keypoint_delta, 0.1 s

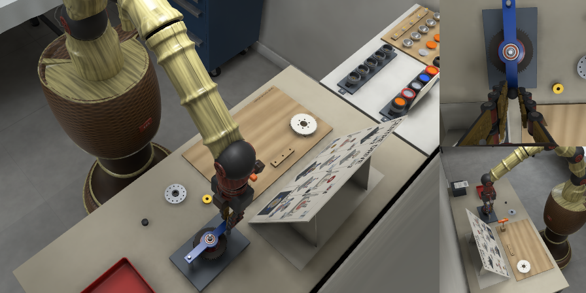R 37 922 407, -1 100 -1, -70 0 71, 17. Base. Camera 1039, 1 83 56, 100 -1 0

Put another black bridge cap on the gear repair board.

R496475503490500511513500487
